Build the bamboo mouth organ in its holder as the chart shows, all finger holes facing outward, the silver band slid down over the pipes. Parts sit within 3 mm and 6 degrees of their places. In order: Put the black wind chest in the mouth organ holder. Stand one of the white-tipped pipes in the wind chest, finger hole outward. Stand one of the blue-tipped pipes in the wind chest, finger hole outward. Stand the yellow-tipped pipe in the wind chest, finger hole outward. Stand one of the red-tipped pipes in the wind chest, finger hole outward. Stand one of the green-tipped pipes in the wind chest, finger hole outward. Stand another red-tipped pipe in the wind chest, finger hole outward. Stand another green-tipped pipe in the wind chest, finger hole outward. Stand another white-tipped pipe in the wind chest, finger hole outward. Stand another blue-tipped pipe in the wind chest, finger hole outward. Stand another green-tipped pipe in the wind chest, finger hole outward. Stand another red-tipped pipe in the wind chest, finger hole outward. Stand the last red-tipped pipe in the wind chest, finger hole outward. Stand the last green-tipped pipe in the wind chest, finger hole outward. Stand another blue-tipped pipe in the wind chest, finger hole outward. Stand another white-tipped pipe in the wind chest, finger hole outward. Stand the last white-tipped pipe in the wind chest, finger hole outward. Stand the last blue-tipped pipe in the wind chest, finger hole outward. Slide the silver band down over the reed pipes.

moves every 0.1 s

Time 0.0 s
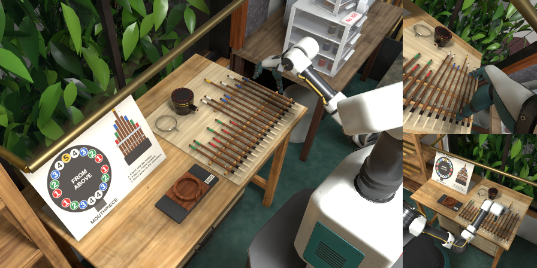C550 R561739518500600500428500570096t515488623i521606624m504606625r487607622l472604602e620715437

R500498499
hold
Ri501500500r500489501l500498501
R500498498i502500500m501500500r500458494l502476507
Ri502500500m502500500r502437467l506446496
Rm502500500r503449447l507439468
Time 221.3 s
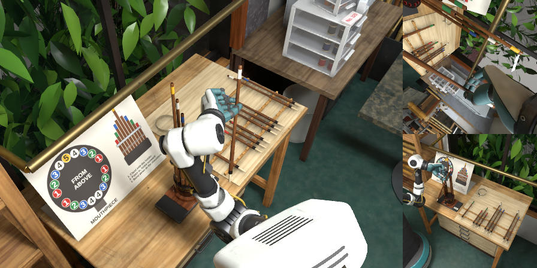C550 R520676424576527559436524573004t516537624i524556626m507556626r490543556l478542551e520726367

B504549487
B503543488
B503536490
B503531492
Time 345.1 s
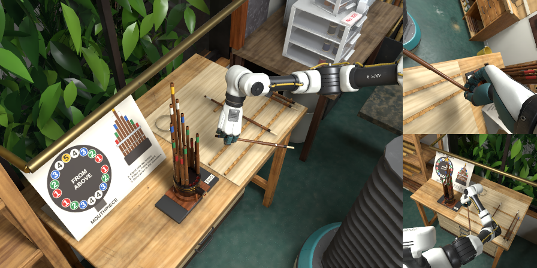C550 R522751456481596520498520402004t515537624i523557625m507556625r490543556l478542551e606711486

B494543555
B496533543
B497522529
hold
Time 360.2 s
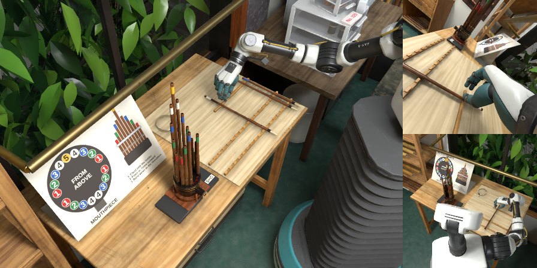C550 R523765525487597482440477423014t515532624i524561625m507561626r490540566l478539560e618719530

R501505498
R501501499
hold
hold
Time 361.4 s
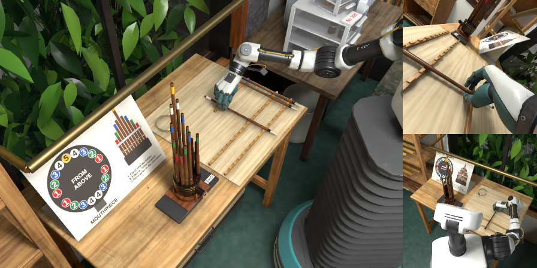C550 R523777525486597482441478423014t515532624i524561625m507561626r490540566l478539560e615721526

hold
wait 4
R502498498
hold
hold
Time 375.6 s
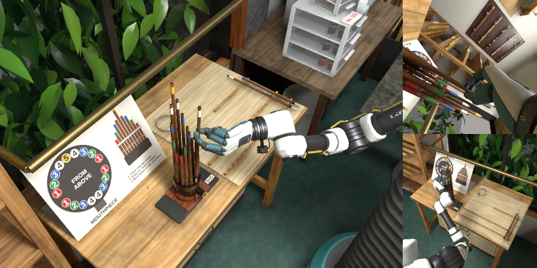C550 R498696418406495534466497406004t515538625i524556625m506557625r490543556l478542551e620730445

R501499499500500502500
hold
R502498499
hold
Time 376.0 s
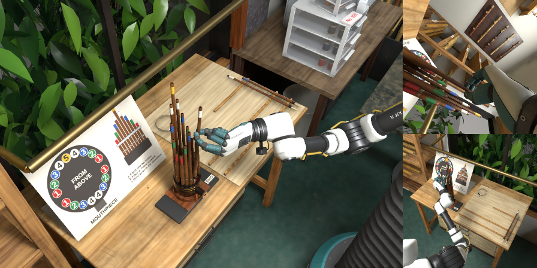C550 R498696418406494534466496406004t515538625i524556625m506557625r490543556l478542551e620731444

R501498499
R501500499
R501501499
R501502499
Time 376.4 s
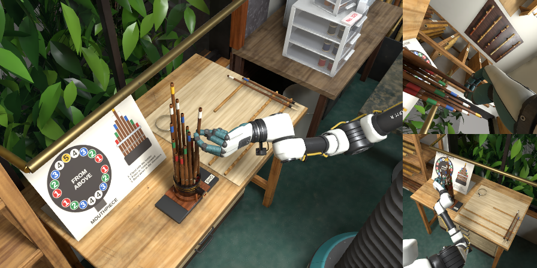C550 R498697418406494534466496406004t515538625i524556625m506557625r490543556l478542551e620731444

hold
hold
R502498500
hold
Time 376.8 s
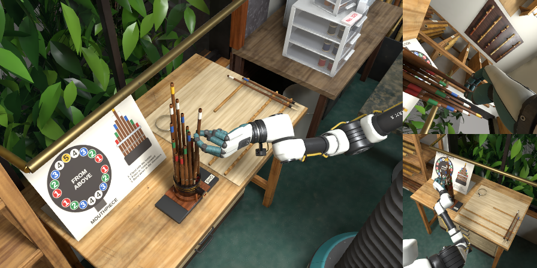C550 R498698418406494534466496406004t515538625i524556625m506557625r490543556l478542551e620731444

hold
R501500500500500499500
R501503500
R500505500
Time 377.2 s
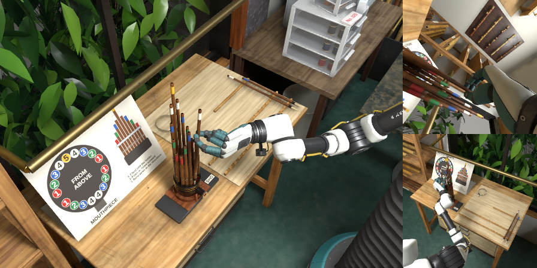C550 R498699418406495534466497406004t515538625i524556625m506557625r490543556l478542551e620731444

R499506500499500499500
R497506500499500498500
R497506500500500498500
R498506500
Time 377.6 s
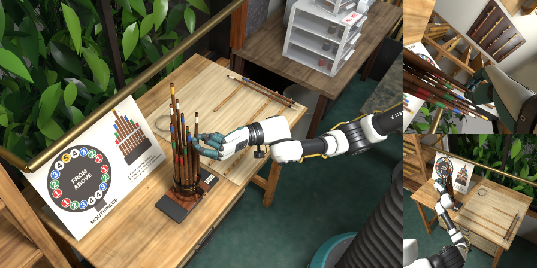C550 R496703418406497534466497406004t515538625i524556625m506557625r490543556l478542551e620731444

R500505500500500499500
R501502500
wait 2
R501499499
hold
Rt501508497i499496499m500497498
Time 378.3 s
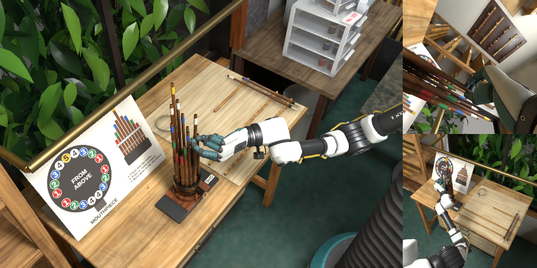C550 R496704418406498534466497406004t515537625i524556626m506557625r490543556l478542551e620731444

Rt501500500i500500501m500499500
Rt500498500i500502500m500502500
Rt500496500i500504499m500504500
Rt500496500i500505499m500505500
Rm500503500
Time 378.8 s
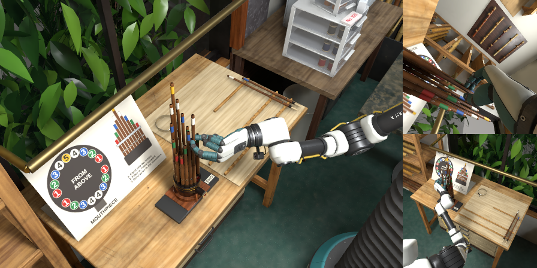C550 R496704418406498534466497406013t514533625i524561625m506561625r490543556l478542551e620731444

Ri500501500m500500501r500498504l500499501
Rm500499500r500499503l500498505
Rr500498507l500499504
Rt501500499r500500504l500499503
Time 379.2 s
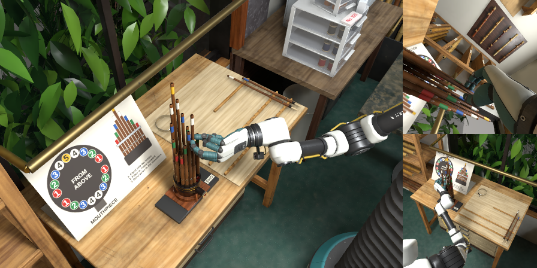C550 R496704418406498534466497406014t514532625i524561625m506561625r490541561l478540555e620731444

Rr500500504l500500502
Rr500500502
Rr500500502l501500502
hold
Rr500499501l500500502
R509498497r500499501
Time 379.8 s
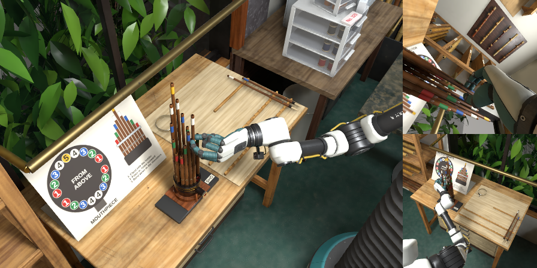C550 R496704418406498534466497406014t515532624i524561625m506561625r490542564l479540558e620731444

R520499493l500500501
R525508496499500497500r500499501
R523521504499501492500l501499501
R521533514498501486500r500500501
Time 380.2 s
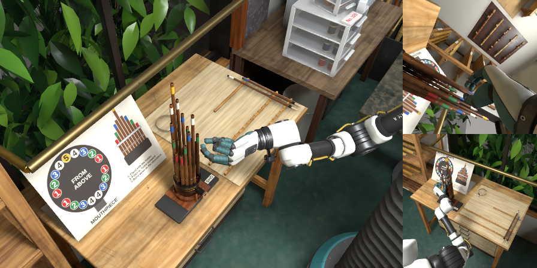C550 R504709418406503535465498406014t515532624i524561625m506561625r490540566l478539559e627734446

R521540521497500481500
R521541523496498478500
R519537521496497477500
R515531519495497477500
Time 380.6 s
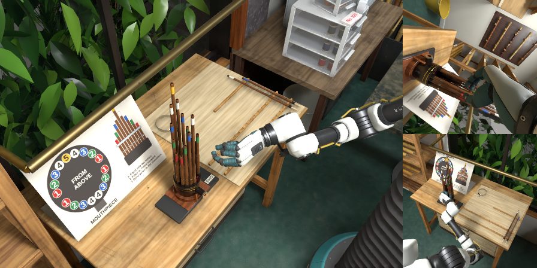C550 R512725426410529533467503406014t515532624i524561625m506561625r490540566l479539560e632731462

R510527518495497477500
R506525518494497477500
R505523519494497478500
R506521519493497478500
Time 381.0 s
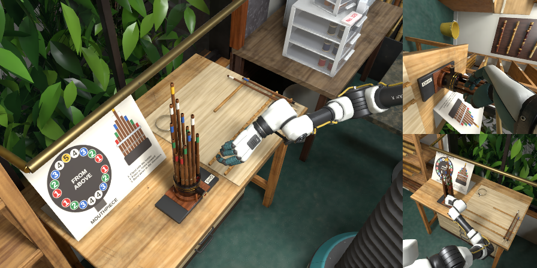C550 R516739434423559526472506404014t515532624i524561625m506561625r490540566l479539560e629721476

R507518519493497479500
R509515520492497479500
R511514521492498480500
R514513523491498480500
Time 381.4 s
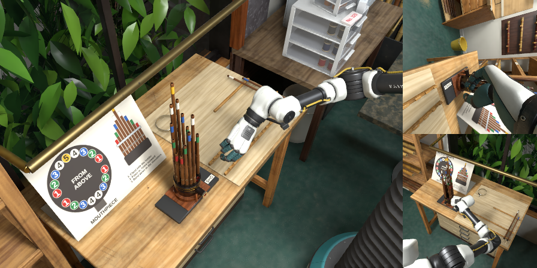C550 R520749443447583514478503402014t515532624i524561625m506561625r490540566l479539560e625709485

R517512525491498480500
R521510528490499480500
R524509529489499479500
R526509529488500480500
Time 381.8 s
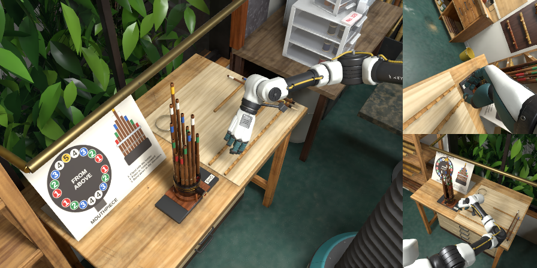C550 R529755455473596501480495402014t515532624i524561625m506561625r490540566l479539560e622698492

R527511528488500482500
R525512523491500486500
R519511514493501490500
R512508507496501493500
